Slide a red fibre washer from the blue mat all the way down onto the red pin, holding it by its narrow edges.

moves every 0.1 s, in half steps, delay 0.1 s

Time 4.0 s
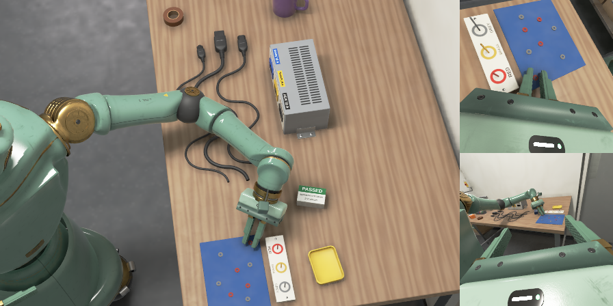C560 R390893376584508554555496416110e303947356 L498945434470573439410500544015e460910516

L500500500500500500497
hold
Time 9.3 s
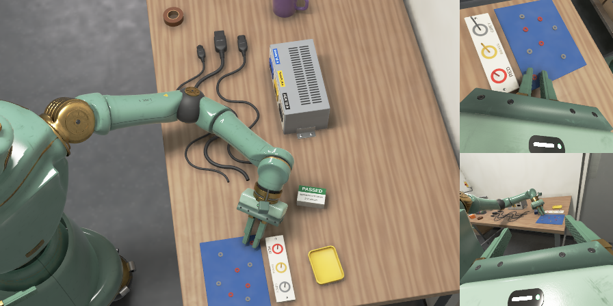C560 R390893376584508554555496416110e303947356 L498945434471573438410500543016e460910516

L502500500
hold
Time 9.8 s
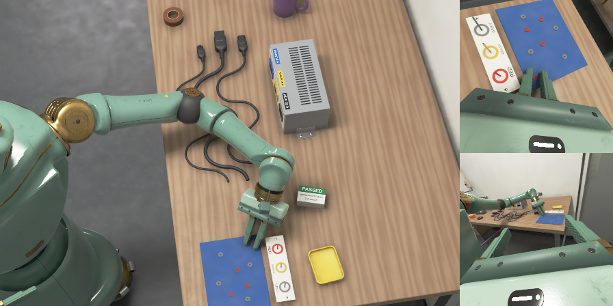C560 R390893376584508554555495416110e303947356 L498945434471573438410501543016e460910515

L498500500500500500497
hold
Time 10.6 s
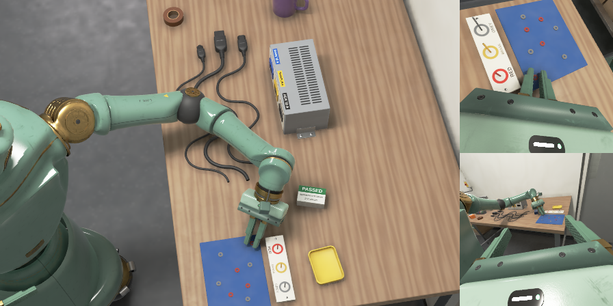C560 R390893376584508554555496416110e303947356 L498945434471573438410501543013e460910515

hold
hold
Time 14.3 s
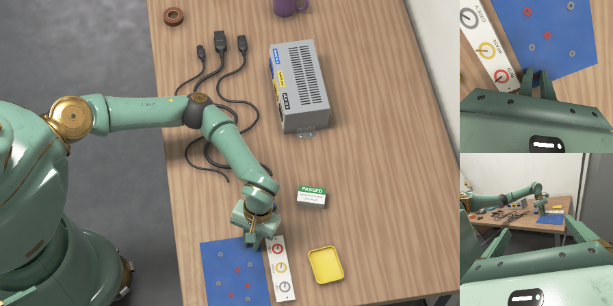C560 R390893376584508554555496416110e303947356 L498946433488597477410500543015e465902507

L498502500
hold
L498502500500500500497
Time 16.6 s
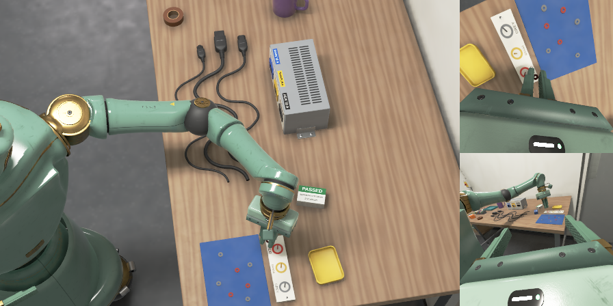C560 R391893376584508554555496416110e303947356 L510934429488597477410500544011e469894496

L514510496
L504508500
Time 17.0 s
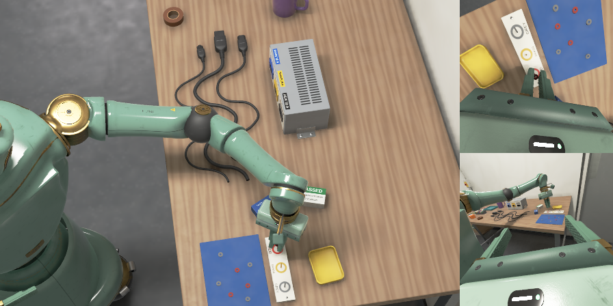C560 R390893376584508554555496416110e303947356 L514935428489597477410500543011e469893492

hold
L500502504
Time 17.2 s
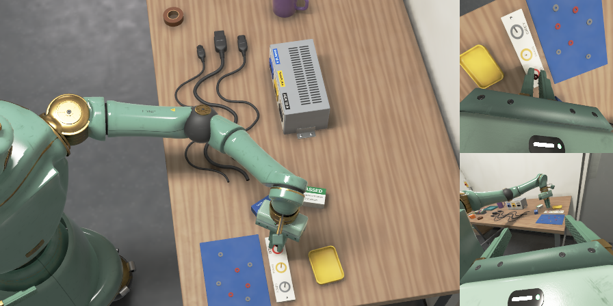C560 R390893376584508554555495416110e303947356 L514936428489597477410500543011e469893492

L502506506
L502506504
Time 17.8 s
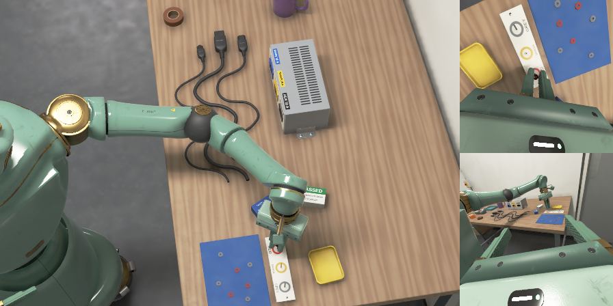C560 R390893376584508554555496416110e303947356 L514938429489597477410500543011e469894492

L500510500
L500514500
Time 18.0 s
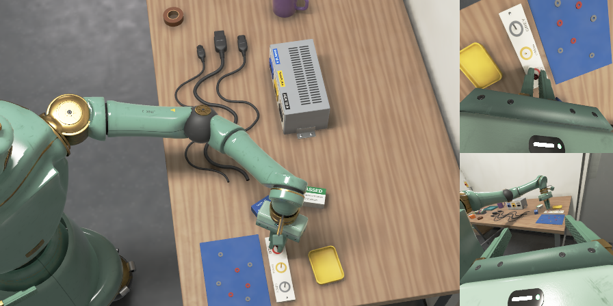C560 R390893376584508554555495416110e303947356 L514938429489597477410500543011e469895492

L498516500
L498516500
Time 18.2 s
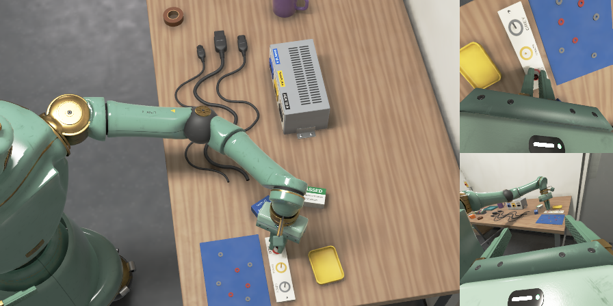C560 R390893376584508554555495416110e303947356 L514940429489597477410500543011e469895492

L500514502
L500512502
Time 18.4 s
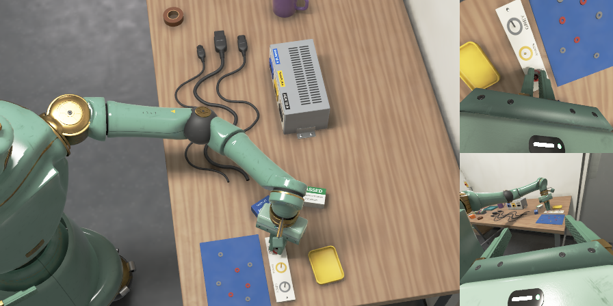C560 R390893376584508554555496416110e303947356 L514942429489597477410500543011e469896492

L500510500
L498508500
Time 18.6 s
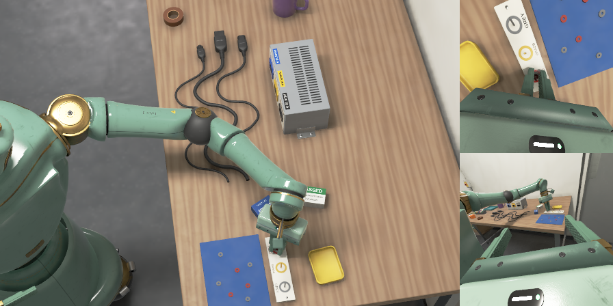C560 R390893376584508554555496416110e303947356 L514943429489597477410500543011e468897492

L498504500
L500502500
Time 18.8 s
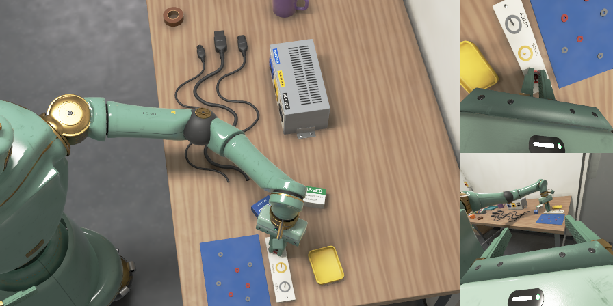C560 R390893376584508554555496416110e303947356 L514944429489597477410500543011e468897492

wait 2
L500500500500500500515
hold
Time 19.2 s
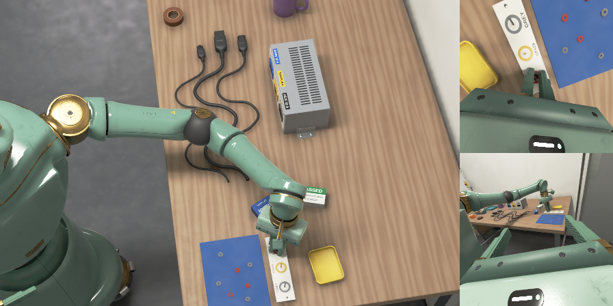C560 R390893376584508554555495416110e303947356 L514944429489597477410500543011e468898492

hold
hold
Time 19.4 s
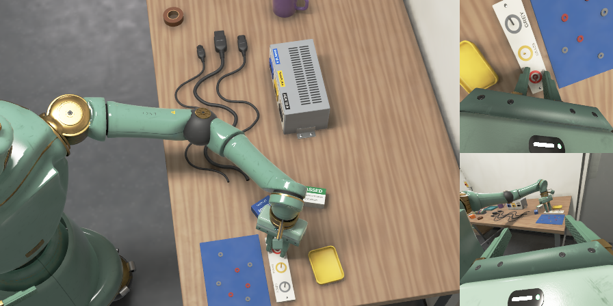C560 R390893376584508554555495416110e303947356 L514944429489597477410500543026e468897492

L500494502500500500503
L500480504e500498500
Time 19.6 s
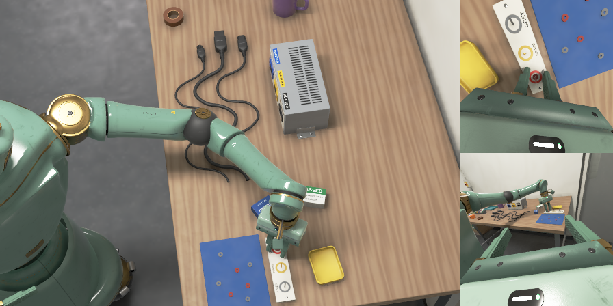C560 R390893376584508554555496416110e303947356 L514944429489597477410500543026e468897492

L502462508500500500506
L505446516
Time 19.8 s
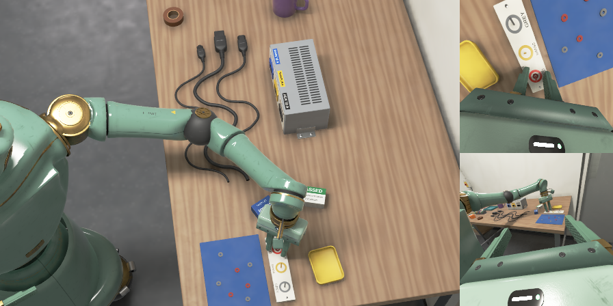C560 R391893376584508554555496416110e303947356 L514943429489597477410500543029e468897492

L511436526500500500505
L515436534
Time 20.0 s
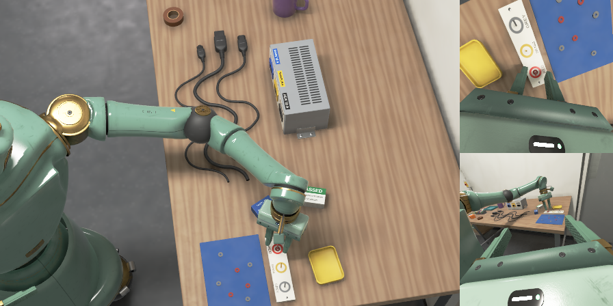C560 R390893376584508554555495416110e303947356 L515937431489597477410500543035e469895493

L517448539
L515458534
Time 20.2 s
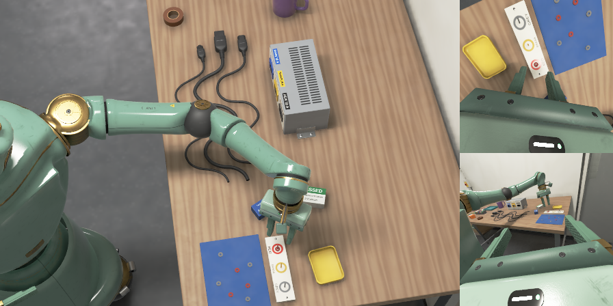C560 R390893376584508554555495416110e303947356 L516930434489597477410500543040e469891495

L511470524
L508480514
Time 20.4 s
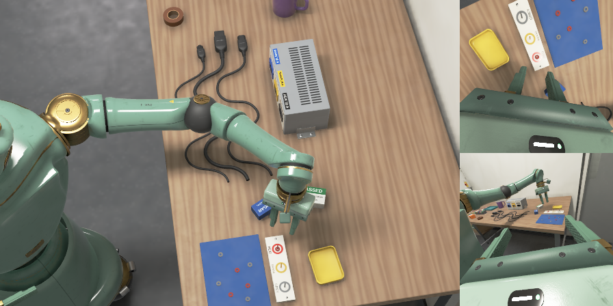C560 R390893376584508554555495416110e303947356 L518926438489597477410500543040e469888496

L504490508
hold
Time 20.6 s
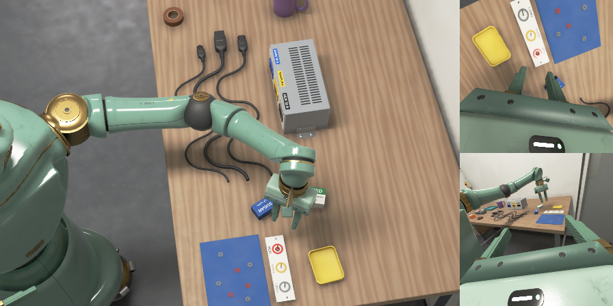C560 R390893376584508554555496416110e303947356 L519924440489597477410500543040e470886496

hold
hold
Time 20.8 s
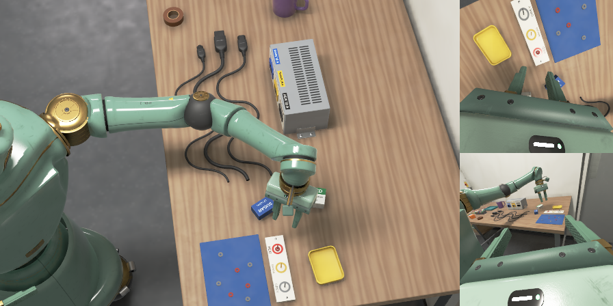C560 R390893376584508554555496416110e303947356 L519923440489597477410500543040e470886496

hold
hold
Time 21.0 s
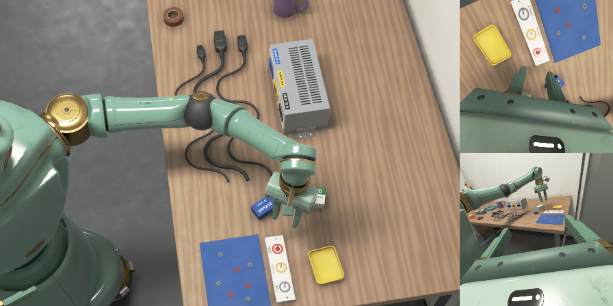C560 R390893376584508554555496416110e303947356 L519923440489597477410500543040e470886496

hold
hold
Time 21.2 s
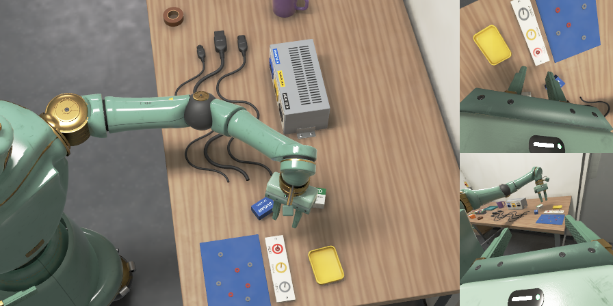C560 R390893376584508554555496416110e303947356 L519923440489597477410500543040e470886496

hold
hold
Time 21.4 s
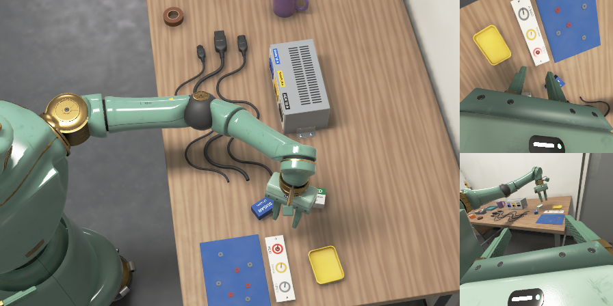C560 R390893376584508554555495416110e303947356 L519923440489597477410500543040e470886496

done
